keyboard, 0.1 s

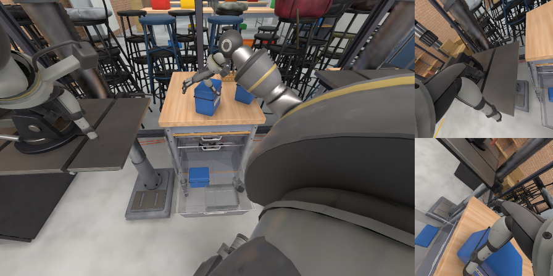R -24 292 504, 3 100 8, -99 1 16, 81, tips 13 -31 89, 18 110 90, 3 110 91, -11 111 88, -26 104 71. L -246 184 212, 3 100 9, 70 4 -71, 81, tips 13 10 103, 18 -89 104, 3 -90 105, -11 -90 102, -24 -88 86. Head -48 47. Camera 1258, 0 73 68, 100 0 0

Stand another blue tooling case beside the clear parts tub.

R> d8 r9 w15
